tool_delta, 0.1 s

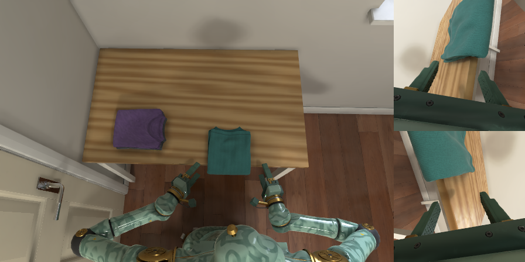R 244 1176 205, -17 37 91, 1 -93 38, 74. L -32 1175 211, 60 31 74, -2 93 -37, 74. Base. Camera 2015, -3 95 31, 100 3 0

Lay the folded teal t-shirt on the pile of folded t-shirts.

R504485500491500498500 L504517501508500506500 B500500500
